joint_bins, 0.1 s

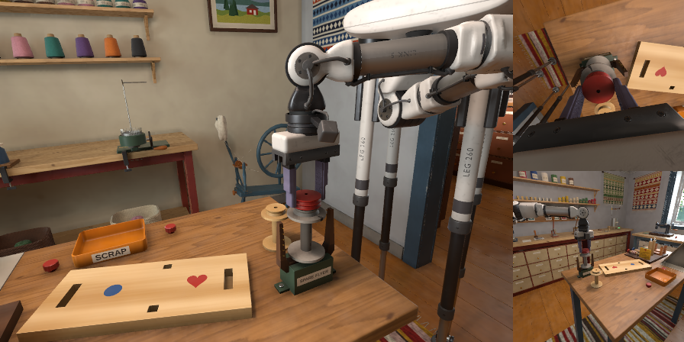R joints -56 109 88 108 71 87 -121, 709 4 184, 0 0 -100, 94 -34 0, 52. Torso joints 637. Base. Camera 1096 280 385, -66 -69 -30, -71 70 -5

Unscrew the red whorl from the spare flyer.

129 132 131 128 125 125 87 100 128 128 128 128
